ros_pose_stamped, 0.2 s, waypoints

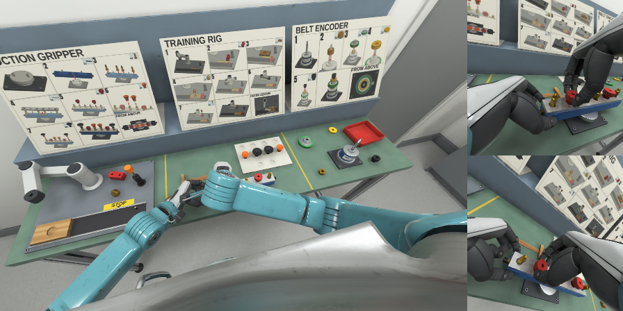R 367 -46 84, 0 0 -100, 96 -28 0, 20, tips 15 29 124, 22 65 126, 4 64 125. L 367 4 45, 0 -79 -62, -100 -1 0, 17, tips 14 -26 124, 14 -70 125, 6 -45 63. Base. Head -14 54. Camera 106 -18 615, 56 -14 -81, -25 -97 0
right_pose: {position: {x: 0.3674, y: -0.0460, z: 0.0842}, orientation: {x: 0.801, y: 0.599, z: 0.001, w: 0.001}}
right_gripper: {position: 0.0203}
right_thumb: {thumb_x: 0.0153, thumb_y: 0.0294, thumb_z: 0.1243}
right_index: {index_x: 0.0218, index_y: 0.0652, index_z: 0.1255}
right_middle: {middle_x: 0.0040, middle_y: 0.0642, middle_z: 0.1247}
left_pose: {position: {x: 0.3673, y: 0.0040, z: 0.0453}, orientation: {x: 0.639, y: -0.633, z: 0.310, w: 0.310}}
left_gripper: {position: 0.0166}
left_thumb: {thumb_x: 0.0145, thumb_y: -0.0256, thumb_z: 0.1237}
left_index: {index_x: 0.0144, index_y: -0.0695, index_z: 0.1252}
left_middle: {middle_x: 0.0064, middle_y: -0.0448, middle_z: 0.0627}
base: {forward: 0.0000, left: 0.0000, turn_left: 0.000}
head: {pan: -0.250, tilt: 0.950}

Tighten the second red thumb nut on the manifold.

right_pose: {position: {x: 0.3674, y: -0.0461, z: 0.0842}, orientation: {x: 0.789, y: 0.615, z: 0.001, w: 0.001}}
right_gripper: {position: 0.0053}
right_thumb: {thumb_x: 0.0162, thumb_y: 0.0349, thumb_z: 0.1228}
right_index: {index_x: 0.0213, index_y: 0.0612, index_z: 0.1240}
right_middle: {middle_x: 0.0041, middle_y: 0.0623, middle_z: 0.1241}
left_pose: {position: {x: 0.3670, y: 0.0042, z: 0.0451}, orientation: {x: 0.638, y: -0.633, z: 0.309, w: 0.310}}
left_gripper: {position: 0.0012}
left_thumb: {thumb_x: 0.0170, thumb_y: -0.0605, thumb_z: 0.1089}
left_index: {index_x: 0.0210, index_y: -0.0331, index_z: 0.1094}
left_middle: {middle_x: 0.0064, middle_y: -0.0449, middle_z: 0.0627}
base: {forward: 0.0001, left: 0.0000, turn_left: 0.000}
